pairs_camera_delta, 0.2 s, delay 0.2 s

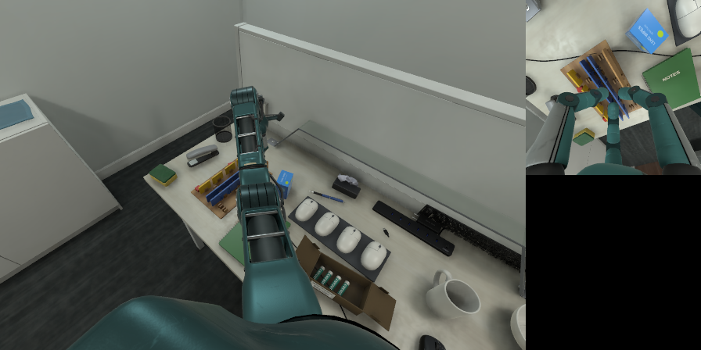R -31 -86 784, 0 65 76, -20 74 -64, 18, tips 0 -18 152, 15 9 153, -15 9 152. Base. Head 41 49. Camera 1471, 0 -65 -76

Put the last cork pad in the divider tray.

position x=+7 y=+9 z=+10 rotation rx=+0.0 ry=+0.3 rz=+0.4 grip=-1 thumb thumb_x=+0 thumb_y=+0 thumb_z=+0 index index_x=+0 index_y=+0 index_z=+0 middle middle_x=+0 middle_y=+0 middle_z=+0 | base forward=+0 left=+0 turn_left=+0.0
